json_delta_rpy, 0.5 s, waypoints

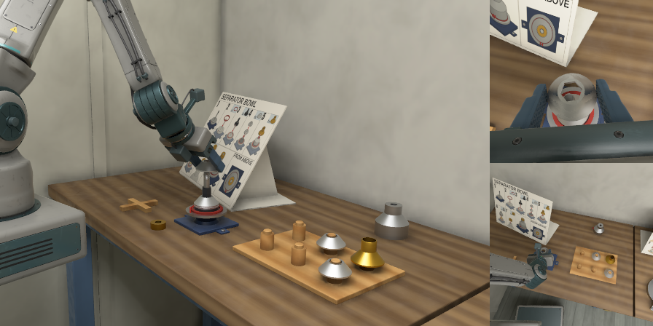R 494 -118 945, 73 6 -68, 8 -100 0, 57. Base. Camera -319 -883 1201, 76 61 -22, 63 -77 3

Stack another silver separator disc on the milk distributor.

{"arm": {"position": {"x": -0.8, "y": 4.8, "z": -18.4}, "rotation": {"roll": -0.2, "pitch": -0.1, "yaw": 0.1}, "grip": 0.48}, "base": {"forward": 0.1, "left": 0.0, "turn_left": 0.0}}
